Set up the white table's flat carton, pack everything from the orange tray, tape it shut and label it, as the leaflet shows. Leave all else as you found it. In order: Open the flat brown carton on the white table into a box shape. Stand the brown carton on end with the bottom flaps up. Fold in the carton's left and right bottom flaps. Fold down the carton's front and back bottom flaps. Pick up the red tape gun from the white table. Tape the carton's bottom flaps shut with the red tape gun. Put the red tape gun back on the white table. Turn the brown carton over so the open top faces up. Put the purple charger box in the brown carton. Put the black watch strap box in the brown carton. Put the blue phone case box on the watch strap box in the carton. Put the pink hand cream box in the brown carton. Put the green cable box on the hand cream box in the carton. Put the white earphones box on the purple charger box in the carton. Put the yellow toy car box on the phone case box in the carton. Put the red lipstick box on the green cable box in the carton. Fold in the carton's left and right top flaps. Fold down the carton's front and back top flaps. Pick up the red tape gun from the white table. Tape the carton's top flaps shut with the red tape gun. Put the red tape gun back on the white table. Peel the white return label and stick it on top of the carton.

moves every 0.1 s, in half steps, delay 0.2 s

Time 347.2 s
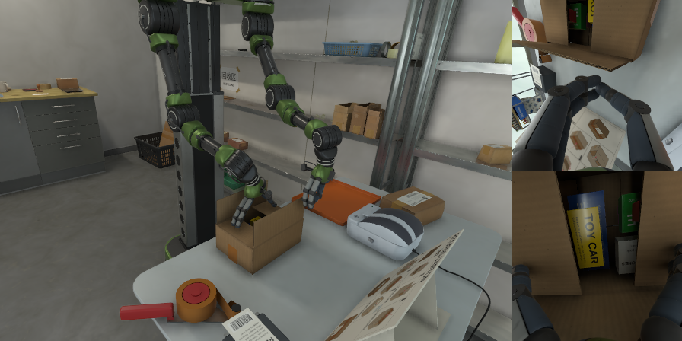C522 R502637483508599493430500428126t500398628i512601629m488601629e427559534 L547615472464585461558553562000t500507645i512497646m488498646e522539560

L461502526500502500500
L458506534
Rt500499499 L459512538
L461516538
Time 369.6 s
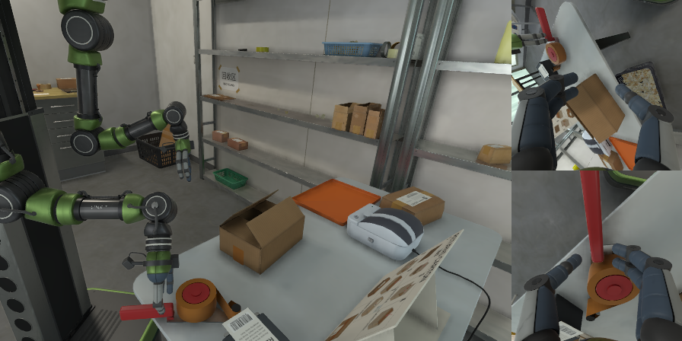C522 R444646392500600500485500599045t500469646i512531647m488531646e356580404 L436606500520581445500556583054t500536645i512465647m488465647e343579513

R498532500
R498524500
hold
hold
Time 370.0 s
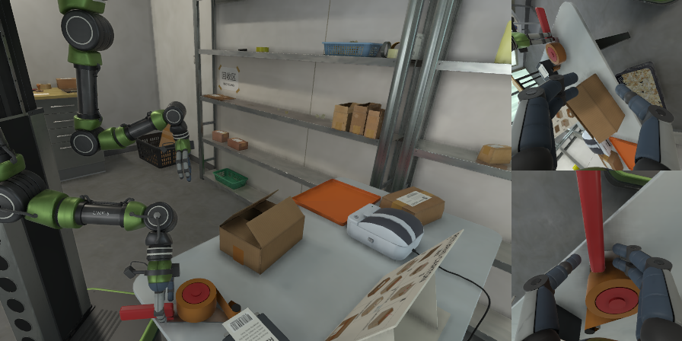C522 R444651392500600500485500599046t500468646i512531647m488531646e357580404 L436606500520581445500556583054t500536645i512465647m488465647e343579513

hold
Rt500504500i500496500m500496500
Rt500505500i500495500m500495500
Rt500505500i500495500
Rt500505500i500495500m500495500
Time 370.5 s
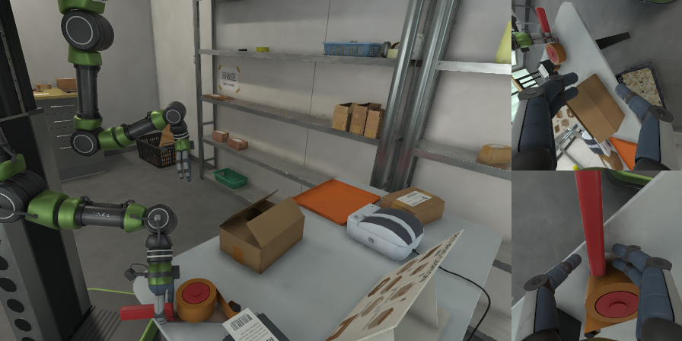C522 R444652392500600500485500599041t500471646i512528647m488528646e357580404 L436606500520581445500556583054t500536645i512465647m488465647e343579513

Rt500505500i500495500m500496500
Rt500505500i500495500m500496500
Rt500505500i500495500m500496500
Rt500505500i500495500m500496500
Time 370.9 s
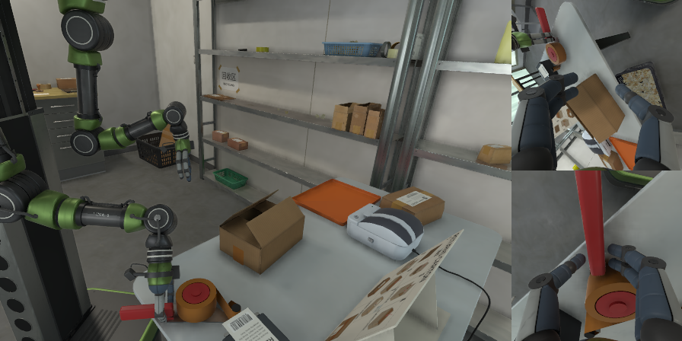C522 R444652392500600500485500599029t500477646i512523647m488523646e357580404 L436606500520581445500556583054t500536645i512465647m488465647e343579513

Rt500505500i500495500m500496500
Rt500505500i500495500m500496500
Rt500503500i500499500m500496500
Rt500500499m500496501
Rt500507498i500494498m500497499
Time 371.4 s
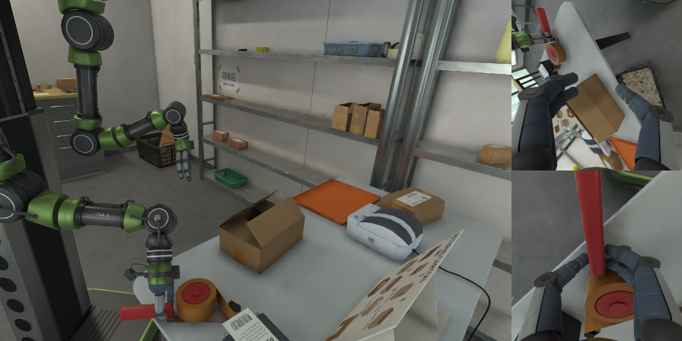C522 R444652392500600500485500599020t500482646i512519647m488518647e357580404 L436606500520581445500556583054t500536645i512465647m488465647e343579513

Rt500519492i500484494m500488495
Rt500529485i500476490m500479490
Rt500531482i500474488m500476489
Rt500530483i500474488
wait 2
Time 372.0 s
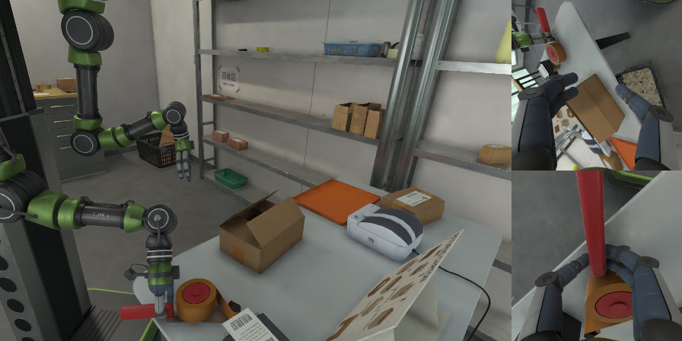C522 R444652392500600500485500599015t500485644i512517647m488517646e357580404 L436606500520581445500556583054t500536645i512465647m488465647e343579513

R499496496508500501500 L504494497501508496500
R501492492519500503500 L511488492503516492500
R502488484533500505500 L524476483504534483500
R501484480543500506500 L537466473505548477500
R503482475551500507500 L546456467506562471500
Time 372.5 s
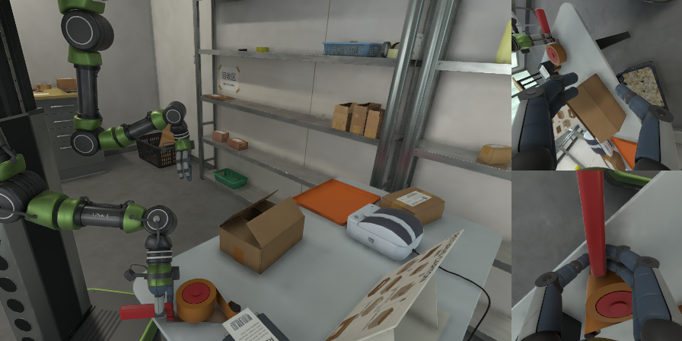C522 R444652391499600506486494599015t500485644i512517647m488517646e357580404 L437605500520581445505555583054t500536645i512465647m488465647e344579513

R502482473553500507500t500527486i500472487m500474488 L551452462507568467500
R504480471555500506500 L553450462507572465500
R502484471555500506500 L555450460509572464500
R504486471555500506500 L553450462509572464500
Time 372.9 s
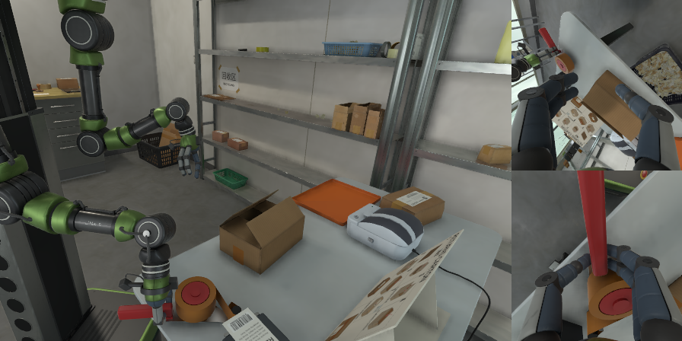C522 R444650389495596528486471595015t500486644i512518647m488518647e360579402 L443600495514581442535550579054t500536645i512465647m488465647e349580513

R502488471556500508500 L553448462509572464500
R504490469556500508500 L555448462507572465500
R504490469556500508500 L555448460507572465500
R504490469553500507500 L553450462507570465500
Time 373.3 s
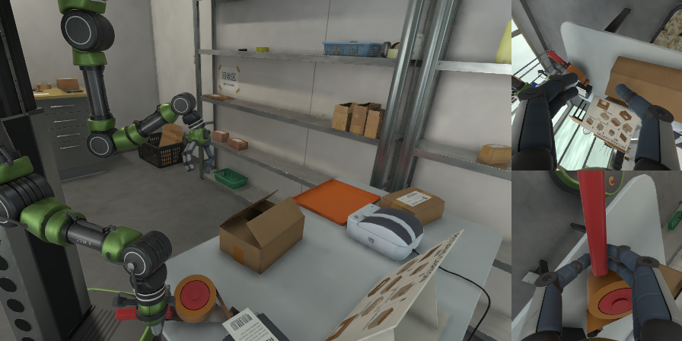C522 R445648385491581559488441580015t500486644i512518647m488518647e369577395 L452591488505582443575535556054t500536645i512465647m488465647e361580513

R502484471551500507500 L550452465507566467500
R501468476545500506500 L539460472504554473500
R501448480541502504500 L527470480503540479500
R502422488537508503500 L514482488502524488500
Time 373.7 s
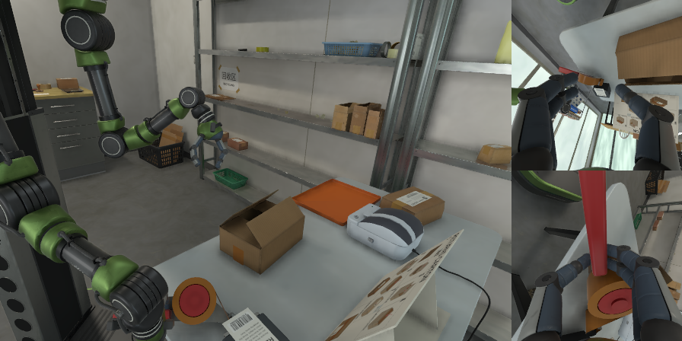C522 R446646380488560579491420559015t500486644i512518647m488518647e379573385 L461584482499584445595517524054t500536645i512465647m488465647e372579513

R505400495534518499500
R509376505534530497500
R512360514536542497500
R515350520536550497500
